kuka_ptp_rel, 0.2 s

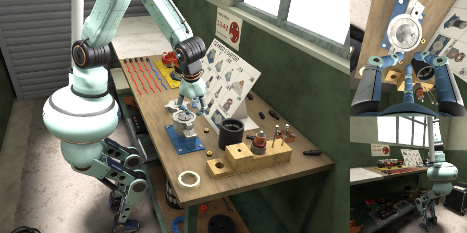R joints 57 21 102 25 57 -72, 290 -359 940, 15 17 -97, 99 -1 15, 28, tips 0 -22 146, 20 11 146, -19 11 146. Torso joints 216. Base. Camera -45 -1213 1509, 25 80 -55, 96 -29 0

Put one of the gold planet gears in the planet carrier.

PTP_REL {A1 3.10, A2 4.61, A3 -4.83, A4 7.07, A5 1.34, A6 -16.98}
GRIP(28.9)
SET_thumb({thumb_x 0.0, thumb_y -0.9, thumb_z 0.5})
SET_index({index_x -2.1, index_y -0.7, index_z -0.2})
